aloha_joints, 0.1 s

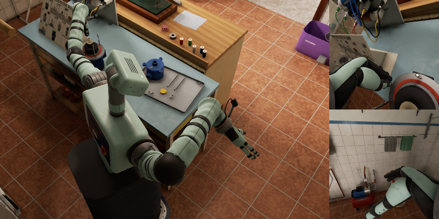R joints 24 147 7 130 -118 105 -50, 369 -391 480, 68 -20 -71, -26 -96 2, 81, tips 13 -10 103, 18 89 104, 3 90 105. L joints -8 74 55 54 80 -115 63, 181 816 217, -4 -29 -96, -12 -95 29, 0, tips 13 -35 105, 20 -42 105, 5 -42 106. Torso joints 270. Base. Camera -208 -745 1438, 32 53 -79, 86 -51 1
[-0.138, 1.298, 0.965, 0.937, 1.391, -1.999, 1.104, 0.00, 0.013, -0.035, 0.105, 0.020, -0.042, 0.105, 0.005, -0.042, 0.106, 0.416, 2.560, 0.115, 2.261, -2.066, 1.828, -0.879, 1.00, 0.013, -0.010, 0.103, 0.018, 0.089, 0.104, 0.003, 0.090, 0.105, 0.270, 0.000, 0.000, 0.000]

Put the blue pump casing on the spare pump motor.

[-0.214, 1.271, 1.049, 1.174, 1.427, -2.081, 1.225, 0.23, 0.013, -0.019, 0.106, 0.021, -0.058, 0.107, 0.006, -0.059, 0.108, 0.417, 2.559, 0.113, 2.261, -2.067, 1.828, -0.880, 1.00, 0.013, -0.010, 0.103, 0.018, 0.089, 0.104, 0.003, 0.090, 0.105, 0.270, 0.000, 0.000, 0.000]
